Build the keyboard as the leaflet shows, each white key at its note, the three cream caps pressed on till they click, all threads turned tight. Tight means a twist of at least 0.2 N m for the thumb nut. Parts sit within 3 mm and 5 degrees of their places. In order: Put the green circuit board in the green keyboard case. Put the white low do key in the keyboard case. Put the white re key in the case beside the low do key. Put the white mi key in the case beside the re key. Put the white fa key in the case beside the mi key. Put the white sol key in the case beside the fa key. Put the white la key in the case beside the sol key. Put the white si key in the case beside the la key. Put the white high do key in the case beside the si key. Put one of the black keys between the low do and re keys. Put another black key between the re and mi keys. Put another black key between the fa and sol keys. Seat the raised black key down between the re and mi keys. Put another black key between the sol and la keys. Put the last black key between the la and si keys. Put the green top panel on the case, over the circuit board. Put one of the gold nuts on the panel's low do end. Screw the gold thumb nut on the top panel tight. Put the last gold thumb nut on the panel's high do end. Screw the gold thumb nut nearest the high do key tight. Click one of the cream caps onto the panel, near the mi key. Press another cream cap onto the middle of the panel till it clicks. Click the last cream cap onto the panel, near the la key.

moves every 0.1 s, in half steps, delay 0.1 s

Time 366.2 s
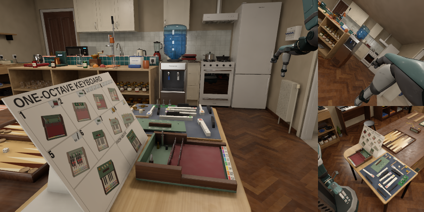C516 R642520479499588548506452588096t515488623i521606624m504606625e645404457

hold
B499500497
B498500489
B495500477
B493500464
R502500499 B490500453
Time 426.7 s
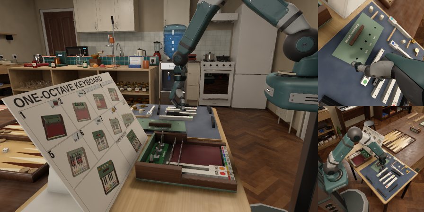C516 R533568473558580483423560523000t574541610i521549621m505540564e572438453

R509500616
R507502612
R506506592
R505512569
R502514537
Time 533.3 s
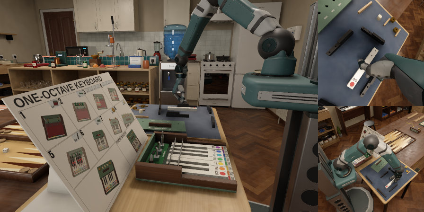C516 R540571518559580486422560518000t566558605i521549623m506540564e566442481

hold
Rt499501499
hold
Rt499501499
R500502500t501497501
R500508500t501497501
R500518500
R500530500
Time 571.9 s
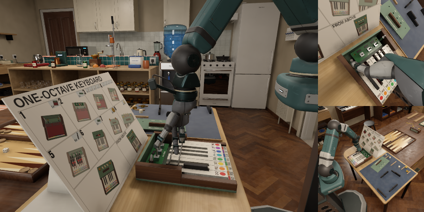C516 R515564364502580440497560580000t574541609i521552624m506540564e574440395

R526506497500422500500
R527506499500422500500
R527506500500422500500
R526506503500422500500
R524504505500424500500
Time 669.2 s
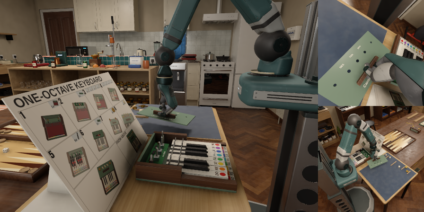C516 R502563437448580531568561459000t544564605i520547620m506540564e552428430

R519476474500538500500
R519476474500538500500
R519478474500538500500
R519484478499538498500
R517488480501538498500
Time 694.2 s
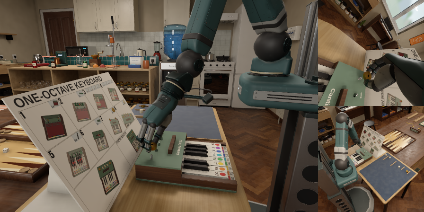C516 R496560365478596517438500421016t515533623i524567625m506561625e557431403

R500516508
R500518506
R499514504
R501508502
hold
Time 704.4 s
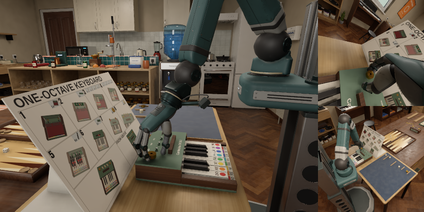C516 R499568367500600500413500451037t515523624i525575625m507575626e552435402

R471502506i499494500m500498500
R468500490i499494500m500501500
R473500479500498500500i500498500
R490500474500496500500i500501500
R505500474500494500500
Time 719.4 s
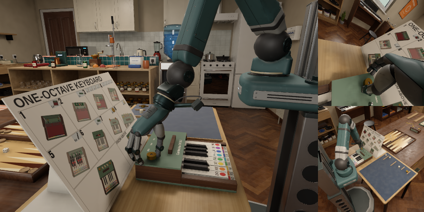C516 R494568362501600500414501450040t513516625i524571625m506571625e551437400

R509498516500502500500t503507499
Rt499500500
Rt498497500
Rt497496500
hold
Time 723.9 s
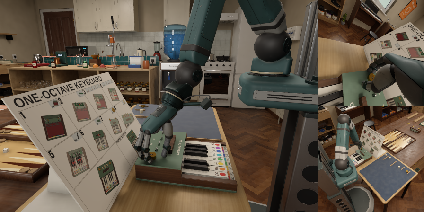C516 R500568364500600500414500449034t517525624i524571625m507576626e553435401

R489502528500508500500m499494498
R487500527m499493498
R478500519502506499500m499494498
R471500506i498494499
R468500490i499494499m500501500
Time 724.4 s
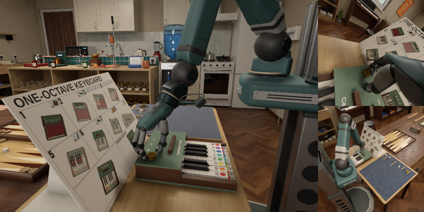C516 R496568369500600500412500453034t516523624i524573625m506570624e552435403

R473500479500498500500i500498500m500502501
R490500474500496500500i500501500
R505500474500494500500
R511500474500494500500
R514500475500494500500t506505500
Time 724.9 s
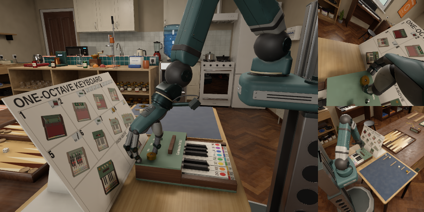C516 R493568364501600500413501451039t509517624i523571625m506571625e550437401

R522498483498496501500t509507500
R530498496t509510500
R531500514t505507499
R526500524t500501500
R510500526500504500500t497498500
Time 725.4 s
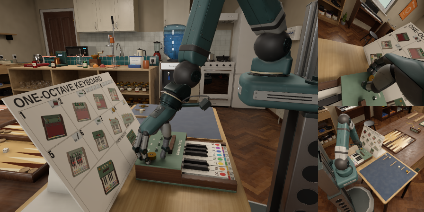C516 R499568363500600500414500449031t518525624i523571625m506572625e553436400

R496500528500506500500
R488502531500506500500m500493498
R485500527502506499500m500493498
R478500519501506498500i499496500m500493499
R471500506i499493500m500498500
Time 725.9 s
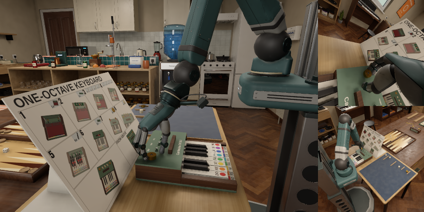C516 R497568369500600500412500452035t515523624i524576626m506571625e552435403

R470500490i500494500m500501501
R473500479500498500500i500499500
R488500474500496500500i500501500m500502500
R505500476500494500500m500501500
R511500474499494502500
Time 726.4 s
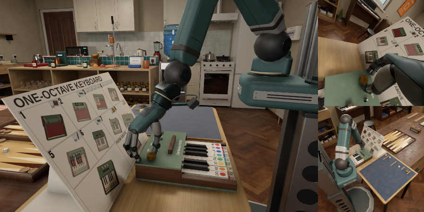C516 R492568365501600500412501452037t512519624i524571626m506571625e550437402

R514500475499494502500t505505500
R514498498498498501500t508507500
R514498519500504500500t509510500
R509500524t504508499
Rt500503500
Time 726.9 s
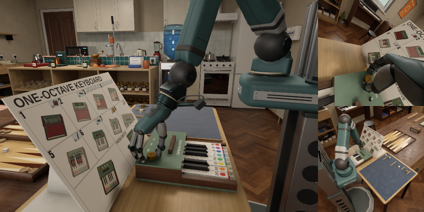C516 R496568365500600500413500451033t517523624i524571626m506571625e551436401

R501500502t498499500
Rt498497500
hold
Rt499498500
hold
hold
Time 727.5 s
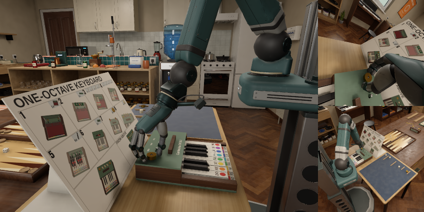C516 R496568366500600500413500451034t516522624i524571626m506571625e552436401

R508500485500496500500
R518500476500494500500
R522500490
R520498513
R509498524498504501500
R497500526500506500500
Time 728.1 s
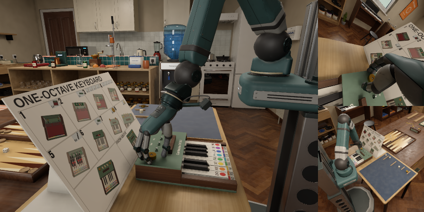C516 R500568364500600500414500448035t515522624i524571626m507574626e553435401

R488502531500508500500m499493498
R486502529500508500500m499492498
R478500519m500493498
R471500506502504499500i498493499m500498500
R468500489i499494499m500501501
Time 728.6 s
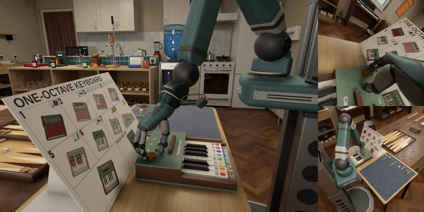C516 R497568369500600500412500453035t515522624i524575626m506569625e552435403

R472500477500498500500i500499500m500502501
R488500474500496500500m500502500
R505500476500494500500t500501500
R511498474500494500500t502504500i500501500
R513498473498494501500t505506500
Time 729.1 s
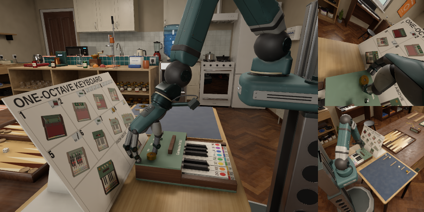C516 R493568365501600500413501451038t511518624i524570626m506571625e550437401

R522498483498496501500t507508500
R530498497t509511499
R531500514t505508499
R526500524t500501500
R510500526500504500500t498498500
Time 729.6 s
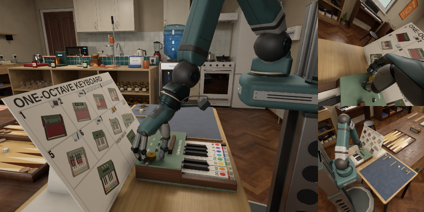C516 R499568363500600500414500449031t517525624i524571625m506571625e553436400

R496500528500506500500t497497500
R488502531500506500500m499494499
R486500529500506500500m500493499
R478500519501506498500i499496499m500493499
R471500506i498493499m500498499
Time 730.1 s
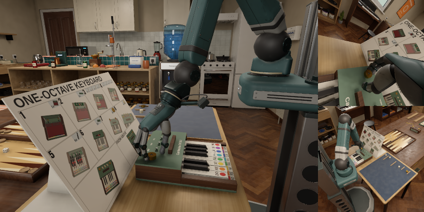C516 R498568368500600500412499452036t515523624i525577626m506572625e552435403

R468500489i499494499m500501500
R472500477501498502500i500499500
R488500474501496502500
R505500476500494500500
R511500474498494501500t503503500i500501500
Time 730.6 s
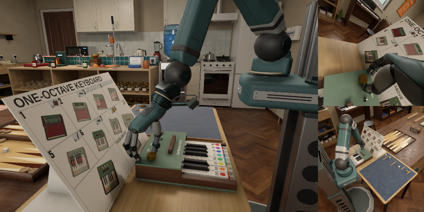C516 R492568366500600500412501452036t513519624i524570625m506571625e550437402

R515500473498494501500t505505500
R522498483t508508500
R529498498498498501500t508511500
R531500514t504508499
R526500524500500500500t499501500
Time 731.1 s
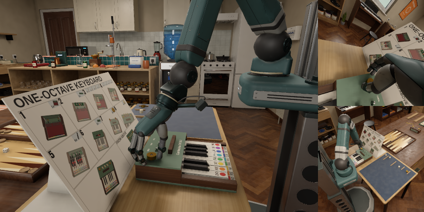C516 R497568362500600500414500449033t517523624i524571625m506571625e552436400

R512500526500504500500t498497500
R495500526500506500500
R488500531499508498500m499494499
R486500529501506498500t499499500m499492498
R478502519502506499500
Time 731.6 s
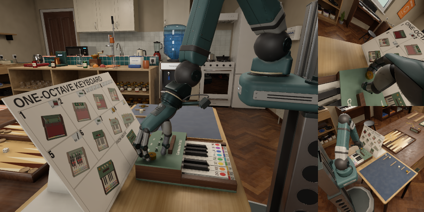C516 R499568367500600499413500451037t516523624i525574626m507575626e552435402

R471502506i498493499
R468500490m500501500
R473498479500498500500i500499500m500502501
R488500474500496500500
R505500474500494500500
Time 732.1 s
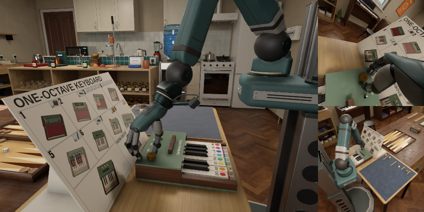C516 R492568367500600500412500453033t515522624i523570625m506570625e550437402

R511498474500494500500i500501500
R513498473498494501500t505506500
R522498483499496502500t507508500
R530498497499496502500t508511499
R531500514500500500500t504508499
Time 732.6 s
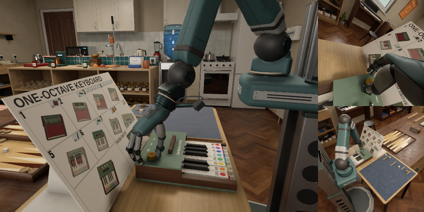C516 R495568362500600500414500449037t514519625i524571625m506571625e552437400

R526500524t500501500
R510500526500504500500t498498500
R495500526500506500500t498497500
R488502531499508498500m499494498
R486502529501508498500t499499500i500499500m500493498
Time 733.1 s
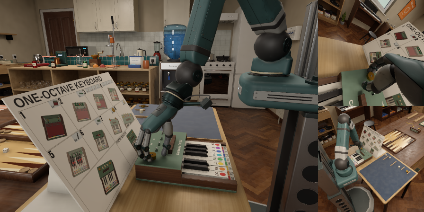C516 R499568366499600500413499450036t516524624i524572625m507576627e553435401

R478502519i499496500m500494498
R471500506500504500500i499493500m500498500
R468500490i499494499m500501500
R472500477500498500500i500499500m500502501
R490500474500494500500i500501500
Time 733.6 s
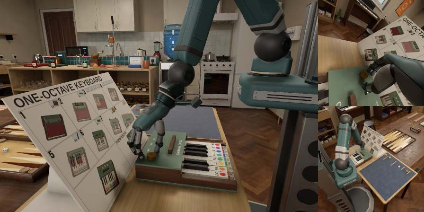C516 R493568369500600500411500454032t515523624i524570625m506570625e550436403

R505498474500494500500
R511498474500494500500
R511498474500494500500t505506500
R507498481t507508500
R501498489t509511500
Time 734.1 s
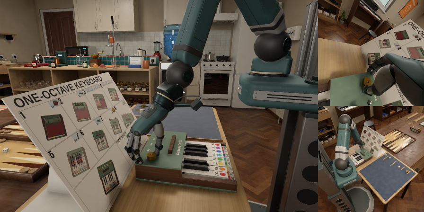C516 R494568363501600501414501449041t509515624i524571625m506571625e551437400

Rt505510499
R498498499499500502500t503510499
Rt501510498
Rt499510498
R498500501t497507499
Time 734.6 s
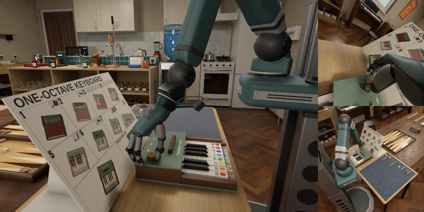C516 R495568361500600500414500449033t520523625i524571625m506571625e551437400

R500500506t496506499
R504498513500502500500t495505499
R506498519t494504499
R509500523502500501500t492501499
R507500519507490504500t489499500
